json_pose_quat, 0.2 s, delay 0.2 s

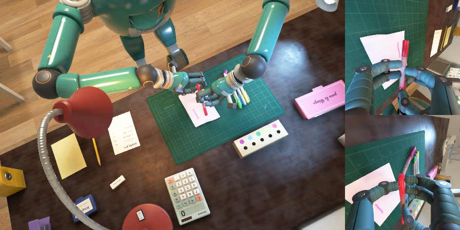R 514 53 806, 19 73 -66, 14 65 75, 5, tips 0 -12 128, 12 10 130, -12 10 130. L 574 29 805, -15 -65 -75, -17 -73 67, 4, tips 0 12 129, 12 -8 130, -12 -9 130. Base. Camera 889 -132 1619, -37 5 -93, 41 90 -11
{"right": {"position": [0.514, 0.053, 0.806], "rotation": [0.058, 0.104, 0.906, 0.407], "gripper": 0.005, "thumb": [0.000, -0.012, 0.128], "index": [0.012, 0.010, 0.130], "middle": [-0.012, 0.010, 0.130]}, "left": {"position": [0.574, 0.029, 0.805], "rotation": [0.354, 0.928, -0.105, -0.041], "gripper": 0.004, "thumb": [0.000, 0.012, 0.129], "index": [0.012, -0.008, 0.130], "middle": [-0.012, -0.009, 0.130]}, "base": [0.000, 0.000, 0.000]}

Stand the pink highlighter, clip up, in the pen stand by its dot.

{"right": {"position": [0.513, 0.053, 0.806], "rotation": [0.057, 0.103, 0.906, 0.408], "gripper": 0.000, "thumb": [0.000, -0.002, 0.122], "index": [0.012, 0.001, 0.125], "middle": [-0.012, 0.001, 0.126]}, "left": {"rotation": [0.355, 0.928, -0.104, -0.040], "gripper": 0.008, "thumb": [0.000, 0.014, 0.129], "index": [0.012, -0.012, 0.130], "middle": [-0.012, -0.011, 0.131]}}
